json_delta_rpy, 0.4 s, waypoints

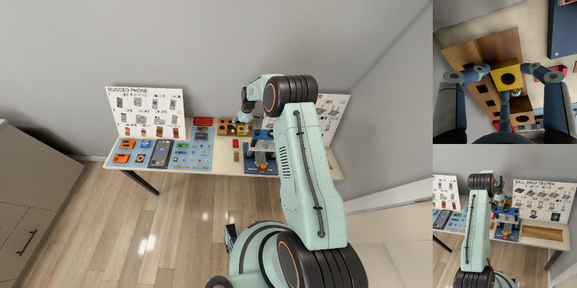R 602 -27 42, 0 0 -100, -58 81 0, 61, tips 0 -38 147, 33 19 147, -33 19 147. Base. Camera 42 202 744, 54 -6 -84, -11 -99 0

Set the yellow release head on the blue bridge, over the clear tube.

{"arm": {"position": {"x": -0.2, "y": 0.2, "z": 12.7}, "grip": 0.30, "thumb": {"thumb_x": 0.0, "thumb_y": 10.4, "thumb_z": -3.0}, "index": {"index_x": -12.7, "index_y": -7.4, "index_z": -3.9}, "middle": {"middle_x": 12.5, "middle_y": -7.3, "middle_z": -3.9}}, "base": {"forward": 0.0, "left": 0.1, "turn_left": 0.0}}
